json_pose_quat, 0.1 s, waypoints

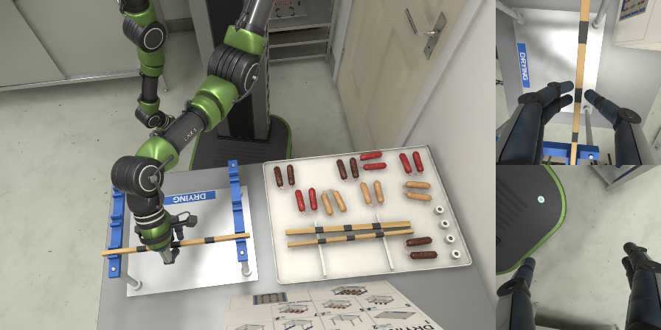R 146 -273 482, 14 -10 -99, 81 -57 17, 126, tips 0 -75 146, 12 74 147, -12 74 147. L 717 16 982, -7 7 -100, 97 24 -5, 16, tips 0 18 145, 12 -15 147, -12 -15 147. Base. Camera 959 277 1820, -49 -13 -87, -15 99 -6
{"right": {"position": [0.146, -0.273, 0.482], "rotation": [0.075, 0.884, 0.459, 0.040], "gripper": 0.126, "thumb": [0.000, -0.075, 0.146], "index": [0.012, 0.074, 0.147], "middle": [-0.012, 0.074, 0.147]}, "left": {"position": [0.717, 0.016, 0.982], "rotation": [0.048, -0.617, -0.786, -0.008], "gripper": 0.016, "thumb": [0.000, 0.018, 0.145], "index": [0.012, -0.015, 0.147], "middle": [-0.012, -0.015, 0.147]}, "base": [0.000, 0.000, 0.000]}

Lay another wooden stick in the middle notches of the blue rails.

{"right": {"position": [0.146, -0.272, 0.483], "rotation": [0.077, 0.885, 0.457, 0.041]}, "left": {"position": [0.716, 0.017, 0.996], "gripper": 0.018, "thumb": [0.000, 0.018, 0.146], "index": [0.012, -0.017, 0.147], "middle": [-0.012, -0.017, 0.147]}}
